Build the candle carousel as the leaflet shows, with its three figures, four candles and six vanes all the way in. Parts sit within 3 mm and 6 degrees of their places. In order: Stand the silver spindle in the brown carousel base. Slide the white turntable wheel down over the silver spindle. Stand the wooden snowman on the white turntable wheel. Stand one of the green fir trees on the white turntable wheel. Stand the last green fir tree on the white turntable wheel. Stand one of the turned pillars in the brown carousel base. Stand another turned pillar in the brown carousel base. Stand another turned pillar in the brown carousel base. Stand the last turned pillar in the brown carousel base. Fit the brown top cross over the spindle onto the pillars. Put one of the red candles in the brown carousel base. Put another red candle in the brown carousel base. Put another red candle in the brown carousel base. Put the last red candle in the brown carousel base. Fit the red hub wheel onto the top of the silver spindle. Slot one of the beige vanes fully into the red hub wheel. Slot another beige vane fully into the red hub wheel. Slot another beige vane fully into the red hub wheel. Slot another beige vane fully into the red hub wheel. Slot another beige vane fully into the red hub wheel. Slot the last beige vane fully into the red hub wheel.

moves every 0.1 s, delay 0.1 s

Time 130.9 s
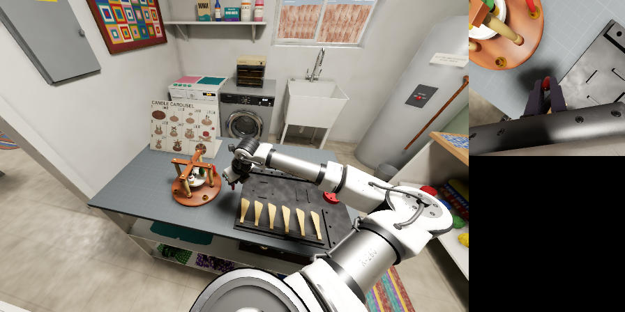C542 R495632355483596524580499560011e581574288

R441504489500505500500
R448505490500504501500
R460506493
R474505495499501500500
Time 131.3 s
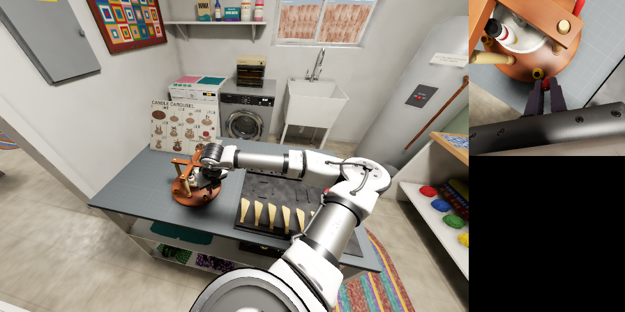C542 R471634351485595525584499554011e568572307

R487502498500501500500
hold
R500500500
hold
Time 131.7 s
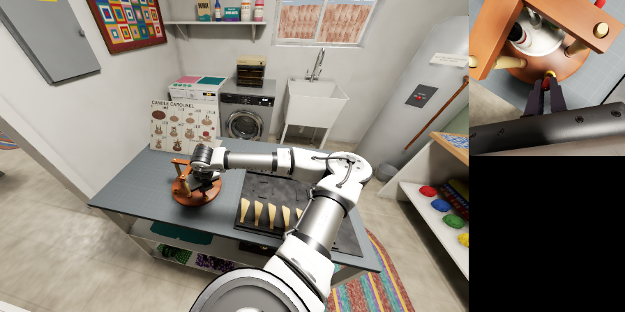C542 R466635350485595526585499553011e562572312

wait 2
R500501500
R500503501
R500505502499500499500
R501505502
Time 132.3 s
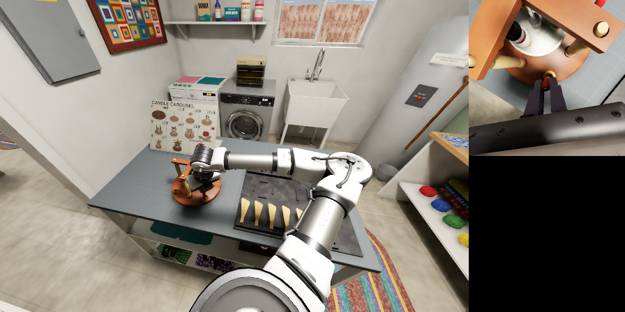C542 R466636351485595526585499553011e562572312

R501506501
R501506501
R500505500
R499505500
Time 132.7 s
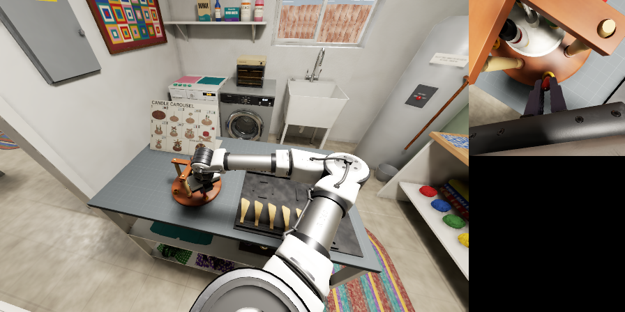C542 R467638351486596525585499553011e562573313

R500505500
R500506500
R500506500
R500506500
